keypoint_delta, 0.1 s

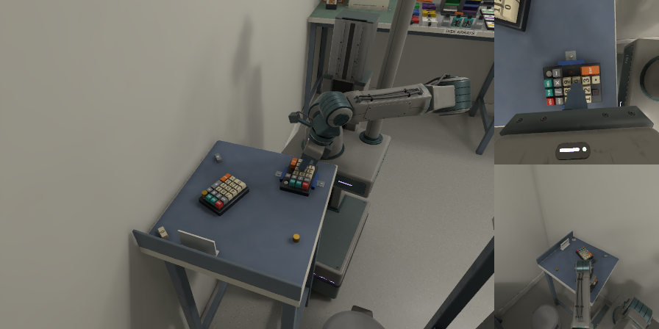R 140 665 735, -29 95 12, 36 0 93, 0. Base. Camera 1563, -3 66 75, 100 4 0

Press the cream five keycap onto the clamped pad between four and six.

R499497500501500501501500501 B500500500
